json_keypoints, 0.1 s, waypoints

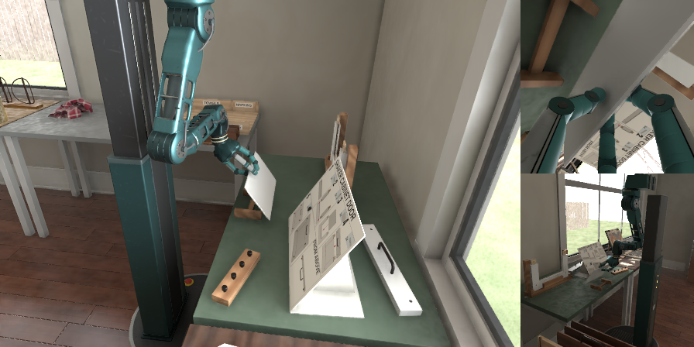R 239 95 153, 77 -1 -64, 64 -1 77, 14, tips 0 -11 155, 16 9 154, -15 8 153. Base. Camera 369 -972 712, -8 88 -47, 99 11 2
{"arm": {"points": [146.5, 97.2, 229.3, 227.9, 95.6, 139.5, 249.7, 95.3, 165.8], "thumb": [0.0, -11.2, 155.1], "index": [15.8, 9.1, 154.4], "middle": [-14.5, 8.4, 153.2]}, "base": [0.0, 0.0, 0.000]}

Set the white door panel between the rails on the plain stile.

{"arm": {"points": [151.6, 97.9, 238.2, 238.5, 96.2, 154.9, 251.1, 96.0, 170.4], "thumb": [0.0, -4.3, 152.8], "index": [11.3, 6.1, 153.4], "middle": [-12.1, 6.9, 152.0]}, "base": [-0.1, 0.0, 0.000]}
